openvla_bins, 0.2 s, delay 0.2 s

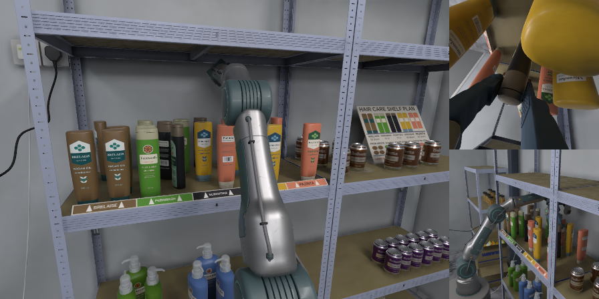R 147 -111 984, 66 69 31, -22 -21 95, 39. Base. Camera 1333, 1 -98 -22

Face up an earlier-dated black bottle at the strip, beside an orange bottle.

128 128 128 128 126 127 85 128 128 128
